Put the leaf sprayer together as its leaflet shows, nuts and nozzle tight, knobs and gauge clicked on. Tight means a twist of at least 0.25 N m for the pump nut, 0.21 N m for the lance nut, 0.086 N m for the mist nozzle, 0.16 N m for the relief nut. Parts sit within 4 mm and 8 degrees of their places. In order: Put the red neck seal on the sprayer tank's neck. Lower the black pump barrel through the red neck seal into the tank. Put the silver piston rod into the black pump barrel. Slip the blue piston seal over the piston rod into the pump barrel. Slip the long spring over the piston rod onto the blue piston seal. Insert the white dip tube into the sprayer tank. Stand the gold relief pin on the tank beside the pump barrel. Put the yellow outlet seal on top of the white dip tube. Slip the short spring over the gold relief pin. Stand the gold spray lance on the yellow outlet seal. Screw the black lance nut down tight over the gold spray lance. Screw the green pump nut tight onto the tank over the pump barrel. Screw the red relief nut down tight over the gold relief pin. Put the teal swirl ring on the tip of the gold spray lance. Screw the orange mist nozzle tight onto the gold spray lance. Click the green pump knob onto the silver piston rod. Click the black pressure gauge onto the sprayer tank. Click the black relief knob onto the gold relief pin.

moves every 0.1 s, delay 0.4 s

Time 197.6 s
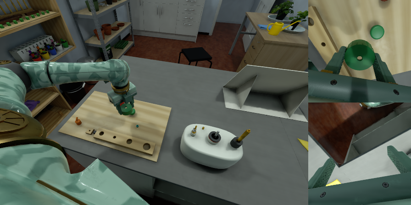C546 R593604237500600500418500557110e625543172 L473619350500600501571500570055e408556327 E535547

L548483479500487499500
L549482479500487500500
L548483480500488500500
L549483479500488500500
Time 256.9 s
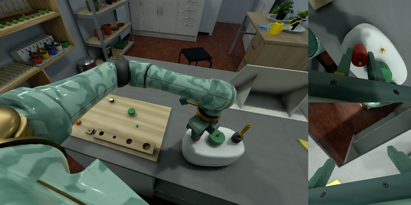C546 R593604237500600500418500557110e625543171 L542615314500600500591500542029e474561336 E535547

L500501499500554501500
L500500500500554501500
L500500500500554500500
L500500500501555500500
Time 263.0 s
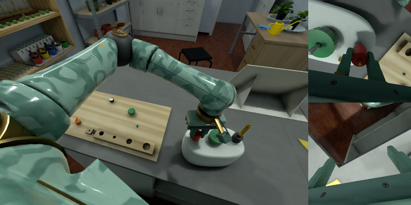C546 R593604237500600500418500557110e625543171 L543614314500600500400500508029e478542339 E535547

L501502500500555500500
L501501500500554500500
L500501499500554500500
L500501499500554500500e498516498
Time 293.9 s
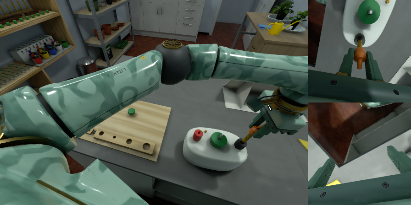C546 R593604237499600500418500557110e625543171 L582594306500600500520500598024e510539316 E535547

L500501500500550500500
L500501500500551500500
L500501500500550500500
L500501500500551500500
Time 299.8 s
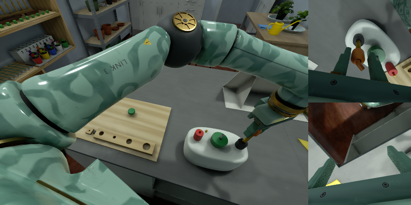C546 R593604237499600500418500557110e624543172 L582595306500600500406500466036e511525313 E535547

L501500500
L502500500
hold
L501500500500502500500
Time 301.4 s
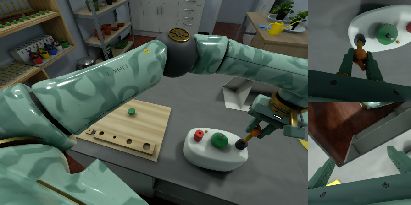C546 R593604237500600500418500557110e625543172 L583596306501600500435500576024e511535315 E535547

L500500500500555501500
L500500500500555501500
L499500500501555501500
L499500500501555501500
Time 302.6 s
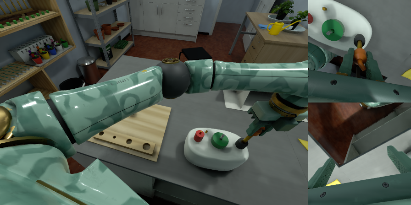C546 R593604237499600500418500557110e625543171 L583596306500600500598500480024e511549314 E535547

L500498500501554501500
L500498499500555501500
L499498499500555501500
L499498500501551501500
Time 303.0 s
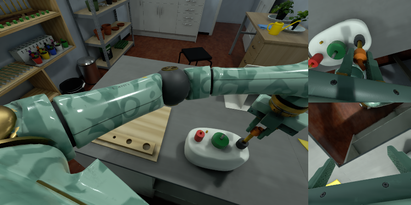C546 R593604237499600500418500557110e625543171 L583596306500600500551500414024e512553312 E535547

L500498500501532500500
hold
hold
hold
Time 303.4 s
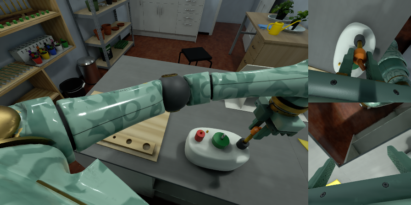C546 R593604237499600500418500557110e624543171 L583596306500600499472500404024e512557310 E535547

hold
hold
L499497499
hold
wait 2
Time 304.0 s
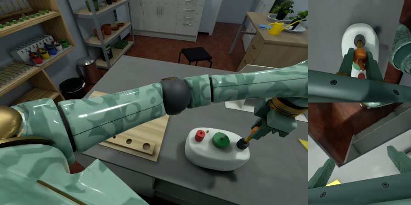C546 R593604237499600500418500557110e625543171 L583596306500600500455500411024e512557310 E535547

L499498500500500501512
hold
hold
hold
L500499500500496500500
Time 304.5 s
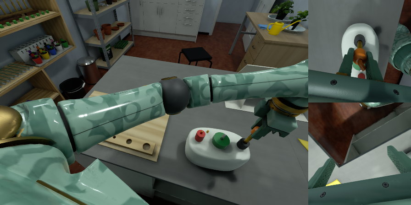C546 R593604237499600500418500557110e624543171 L583596306501600500455500411032e512557310 E535547

L500498500500488500500
L499498500500475500500
L499498500500459500500
L499499499500448500500
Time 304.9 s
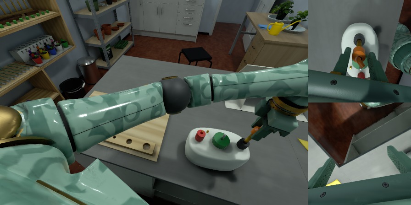C546 R593604237499600500418500557110e625543171 L583595306500600500457500410036e513557310 E535547

L499500499500446500500
L500499499500446499500
L500499500500445499500
L499500500500445500500
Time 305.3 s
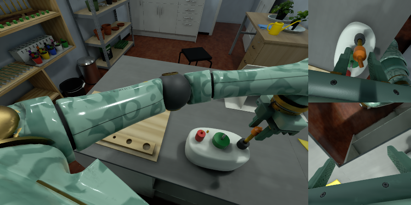C546 R593604237499600500418500557110e625543171 L583595306500600500512500401036e512554311 E535547

L499500500500445500500
L499499500500445500500
L499500500500445499500
L500500500500446499500
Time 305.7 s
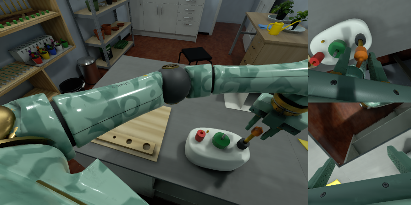C546 R593604237499600500418500557110e625543171 L583595306500600500581500442036e512550313 E535547

L499499499500447500500
L499499499500446500500
L499500500500445500500e500486501
L499500500500446500500
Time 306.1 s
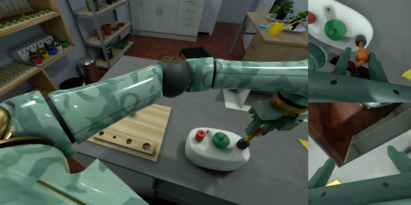C546 R593604237500600500418500557110e625543171 L583595306500600500595500530036e511546314 E535547

L499499500500445499500
L500499500500446499500
L499499500500445500500
L499499500500446500500
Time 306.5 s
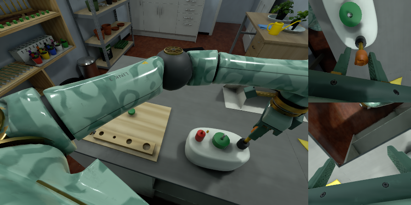C546 R593604237500600500418500557110e625543171 L583595306500600500551500586036e511540315 E535547

L499500500500446499500
L499500500500446499500
L499499500500446500500
L500500499500445500500e502486495
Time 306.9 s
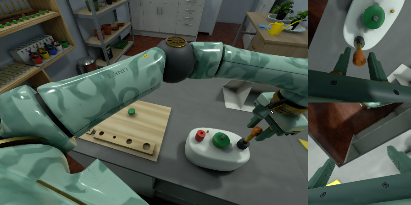C546 R593604237499600500418500557110e625543171 L583595306500600500472500596036e511535315 E535547

L500500499500445500500
L499499500501445500500
L499499500501445499500
L499499500500458499500
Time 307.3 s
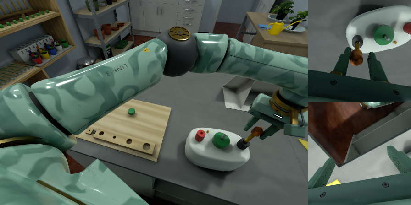C546 R593604237500600500418500557110e625543171 L583595306500600500410500544036e512530314 E535547

L499499500500481500500
hold
L499500500500500500500
hold
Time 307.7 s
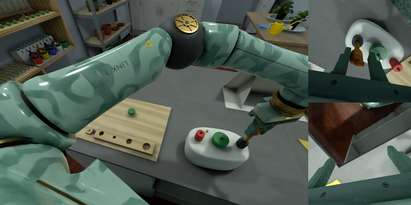C546 R593604237499600500418500557110e625543172 L583595306500600500405500470036e512525312 E535547

L500500500500500500464
L502499502
L502499502
hold
L500501500500505500500
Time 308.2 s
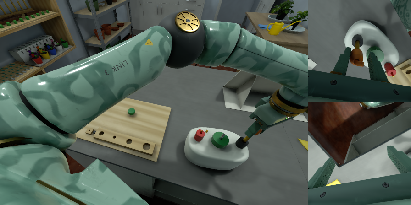C546 R593604237499600500418500557110e625543171 L583595306500600500406500466035e513525312 E535547

L499502500500513501500
L499502500499526501500
L499502500499541501500e499508503
L499502500499551501500
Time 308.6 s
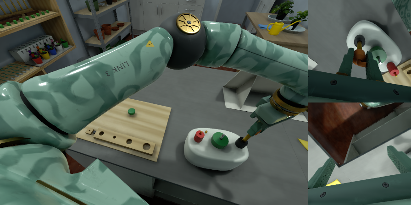C546 R593604237499600500418500557110e625543172 L584595307501600500405501469024e513526311 E535547

L499502500500555502500
L500502500500556502500
L500501500500555502500
L500501500500555501500
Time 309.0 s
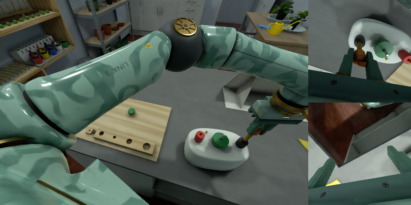C546 R593604237500600500418500557110e625543171 L584595307501600500406501533024e512528313 E535547

L499501499500555501500
L499501499500555501500e502509499
L499501500501555501500
L500500500501555501500
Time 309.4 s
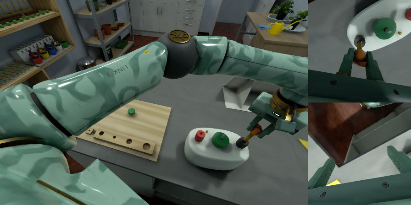C546 R593604237499600500418500557110e625543171 L584595307501600500452501588024e512535314 E535547

L500500500501555501500
L500500500501554500500
L499500500501555500500
L499500500501554500500
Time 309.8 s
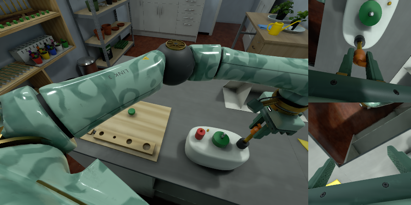C546 R593604237499600500418500557110e625543171 L584596307500600499542501591024e512539314 E535547

L500499500501555500500
L500499500501554500500
L500499499500554500500
L500499500500555500500
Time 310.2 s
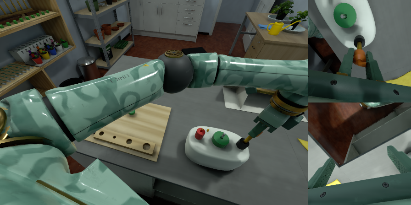C546 R593604237499600500418500557110e625543172 L583596307500600499592501540024e512544314 E535547

L500499500500554500500
L499499500500554500500
L499499499500555500500
L500498500499555500500
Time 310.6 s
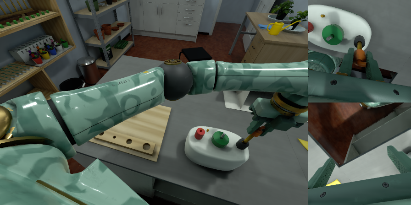C546 R593604237499600500418500557110e625543172 L584596307499600500591501459024e512549312 E535547

L500498500499555500500e501504498
L499498499500554500500
L499498499500554501500
L499499499500542501500
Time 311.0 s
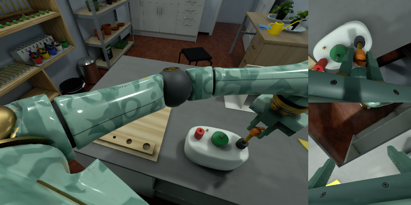C546 R593604237499600500418500557110e625543171 L584596307500600500532500405024e513553311 E535547

L500499499500520501500
hold
L499498500
hold
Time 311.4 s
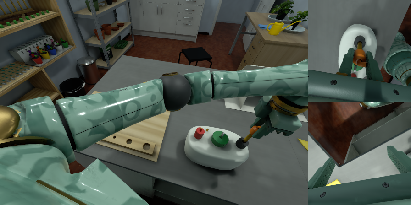C546 R593604237499600500418500557110e625543171 L584596307501600500459500409024e513555310 E535547

L499498500500500501512
hold
hold
hold
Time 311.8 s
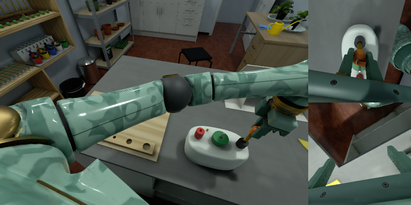C546 R593604237499600500418500557110e625543171 L584596307501600500455500411024e513556310 E535547

L499500500500496500500
L499498500500488500500
L499497500500474500500
L500499499500458500500
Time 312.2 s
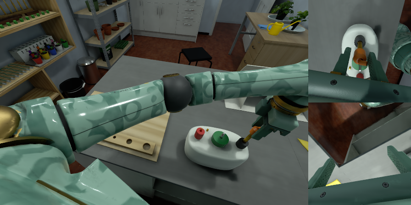C546 R593604237500600500418500557110e625543172 L584596307500600500455500411036e513555310 E535547

L500500499500448499500
L499499500500446499500
L499499500500446500500
L499500500500446500500
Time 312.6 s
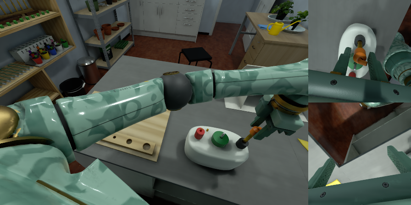C546 R593604237499600500418500557110e625543172 L584595307500600500492500400036e513553311 E535547

L499500499500446499500
L500499500500446499500
L499500500500446500500
L499500499500445500500
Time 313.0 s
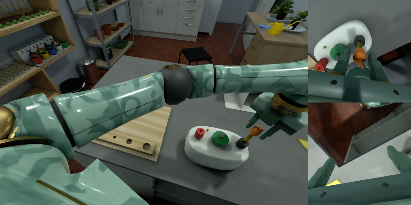C546 R593604237499600500418500557110e625543172 L584595307500600500567500426036e512550312 E535547

L499499500500445500500
L500499500500445499500
L500500499500446499500
L499500499500445500500
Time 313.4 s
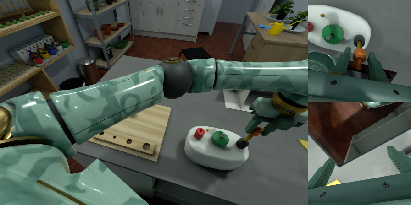C546 R593604237499600500418500557110e625543172 L584596307500600500600500500036e512546314 E535547

L499499500500446500500
L499499500500445500500
L499500500500446499500e500486501
L499500500500446499500
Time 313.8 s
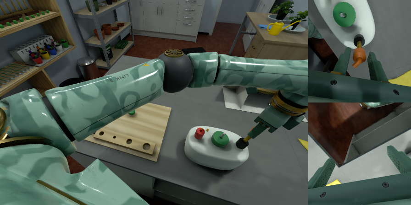C546 R593604237499600500418500557110e625543172 L584596307500600500568500573036e512542314 E535547

L499499500500446500500
L500499500500446500500
L500500500500446500500
L499499500500446499500
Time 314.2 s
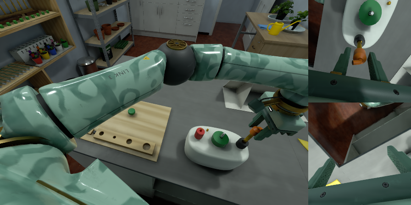C546 R593604237499600500418500557110e625543171 L584595307500600500491500600036e512536314 E535547

L499499500500445499500
L499500500500446500500
L499500499501446500500e502485494
L499499500501445500500
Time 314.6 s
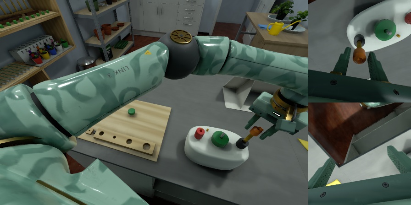C546 R593604237499600500418500557110e625543171 L584595307500600500421500561036e512532313 E535547

L499499500500458499500
L500499500500479499500
L500500500500495500500
hold
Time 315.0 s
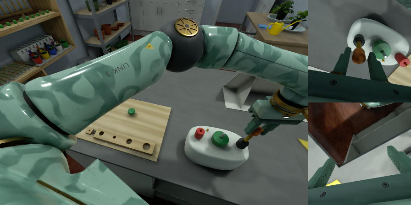C546 R593604237499600500418500557110e625543172 L584595307500600500401500484036e513526311 E535547

hold
L499499500
L499499500500500500464
hold
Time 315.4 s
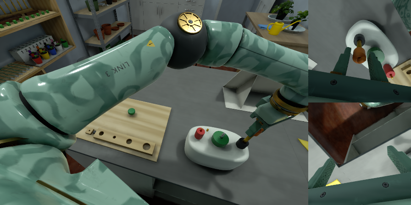C546 R593604237499600500418500557110e625543171 L584595307500600500406500466036e513525311 E535547

hold
hold
L500500500500502500500
L500501500500509500500
L500502500500518500500
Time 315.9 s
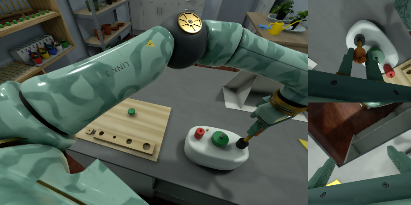C546 R593604237499600500418500557110e625543171 L584595307500600500406500466024e513525311 E535547

L500502500500532500500
L500502500500545500500
L500501500499551501500
L499501499499551501500e498510503
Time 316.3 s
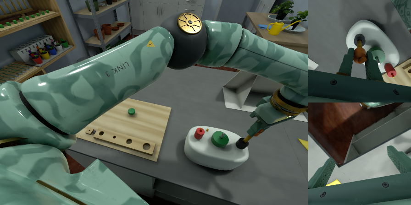C546 R593604237500600500418500557110e625543171 L584595307500600500403500475024e513526311 E535547

L499501499500552500500
L499501500500552501500
L499501500500552501500
L500501500500552501500
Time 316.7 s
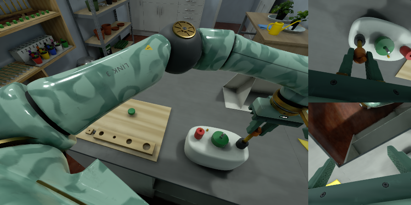C546 R593604237499600500418500557110e625543171 L584595307500600500408500539024e512530313 E535547

L500500500500552501500
L499500500500552501500
L499500500500551501500
L499500499500551501500e501507499
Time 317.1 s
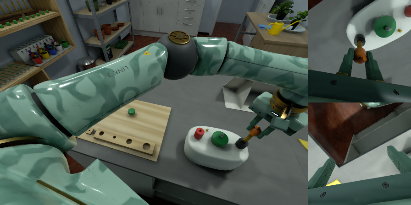C546 R593604237499600500418500557110e625543171 L584596307500600500463500593024e512536314 E535547

L500500499500552501500
L500499499500551501500
L500499500500551500500
L500499500500552500500
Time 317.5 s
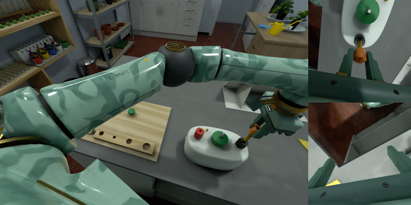C546 R593604237499600500418500557110e625543171 L584596307500600500539500592024e512540314 E535547

L500499499500551501500
L499499499500551501500
L499499499500551501500
L499498500500549501500
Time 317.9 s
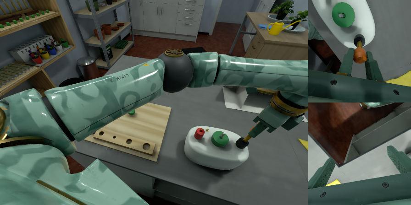C546 R593604237499600500418500557110e625543171 L584596307500600500596500529024e512545314 E535547

L500498500500541501500
L500498499500530501500
L499498499500516500500
L499498500500505500500
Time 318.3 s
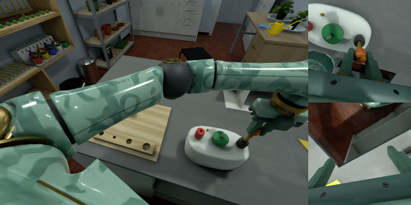C546 R593604237499600500418500557110e625543171 L584596307500600500593500463024e512549313 E535547

hold
hold
L499500499
L499502499500501500500
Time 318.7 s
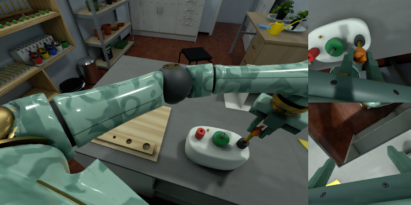C546 R593604237499600500418500557110e624543171 L584596307500600500573500432024e512550313 E535547

L499502500500508500500
L499502500500515501500
L499502500500518500500
L499502500500518500500
L499502500500518501500
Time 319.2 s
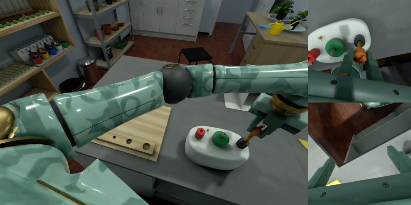C546 R593604237500600500418500557110e625543171 L584596307500600500571500430024e512551312 E535547

L499502500500517501500
L499502500500511500500
hold
hold
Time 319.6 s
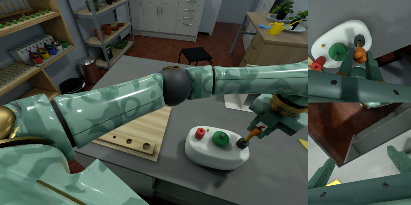C546 R593604237499600500418500557110e625543172 L584596307500600500551500414024e512552312 E535547

L500502500500508501500
L500502500500515501500
L499502499500511500500
hold
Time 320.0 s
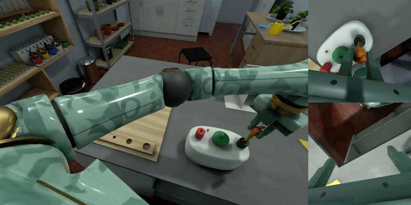C546 R593604237499600500418500557110e625543172 L584596307500600500539500408024e512552312 E535547

hold
L499500500
L499499500
hold
